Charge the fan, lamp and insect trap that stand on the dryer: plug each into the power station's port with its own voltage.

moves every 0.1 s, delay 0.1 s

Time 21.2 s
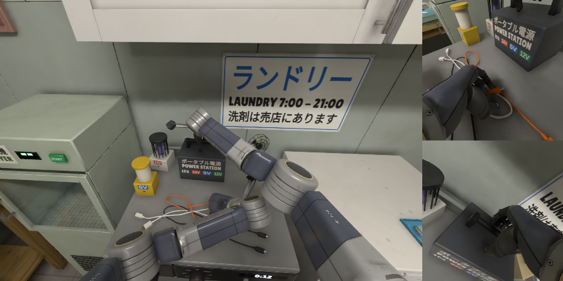C535 R488614407500599515504485599047t515516624i521577625m504578625r488579622l472581610e540576315 L510647355516587546594500466002t518466607i519443609m506454563r490457555l478458551e457608293

Rt500504500i500495500m500496500r500495500l500497500
Ri500496500m500496500r500495500l500496500
Rt500503500i500496500m500496500r500495500
Rt500503500i500496500m500496500r500495500l500496500
Rt500503500i500496500m500496500r500495500l500496500
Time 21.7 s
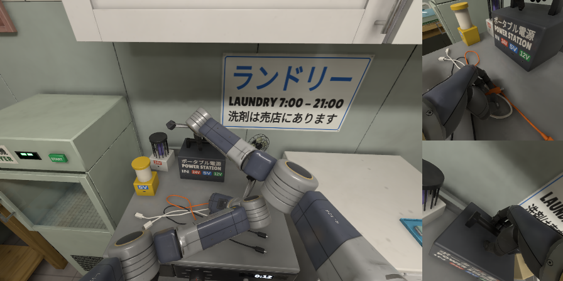C535 R488614407500599515504485599034t515522624i521571625m504572625r488571622l472576610e540576315 L510647355516587546594500466002t518466607i519443609m506454563r490457555l478458551e457608293

Rt500503500i500496500m500496500r500495500l500496500
Rt500503500i500496500m500496500r500495500l500496500
Rt500503500i500496500m500496500r500495500l500495500
Rt499503500i500496500m500496500r500494500l500495500
Rt499503500i500496500m500496500r500494500l500495500
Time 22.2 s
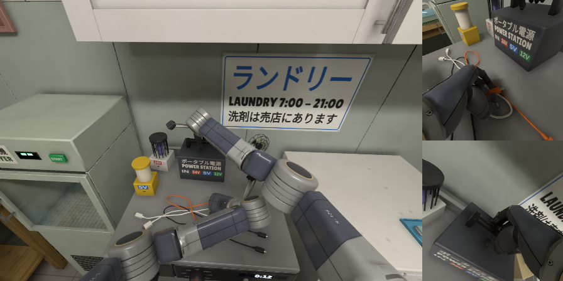C535 R488614407500599515504485599024t516526624i521564625m504565625r488563622l472569610e540576315 L510647355516587546594500466002t518466607i519443609m506454563r490457555l478458551e457608293

Rt500504500i500496500m500496500r500494500l500494500
Rt500504500i500496500m500496500r500494500l500494500
Rt500504500i500495500m500496500r500494500l500494500
Rt500504500i500495500m500496500r500495500l500494500
Rt500504500i500495500m500496500l500494500
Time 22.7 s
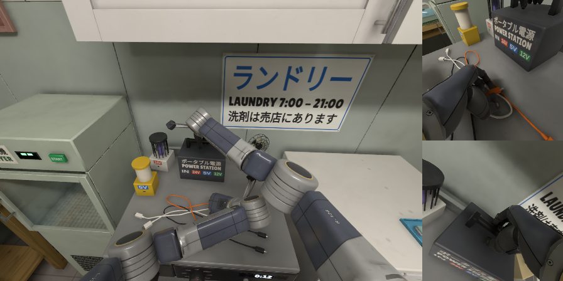C535 R488614407500599515504485599012t515531624i521558625m504559625r488553622l472560610e540576315 L510647355516587546594500466002t518466607i519443609m506454563r490457555l478458551e457608293

Rt500504500i500495500m500496500l501499499
Rt500504500i500499500m500496500l501500499
Rt500504500m500495500
Rt500504500i500500499m500495500
Rt500504500m500497500
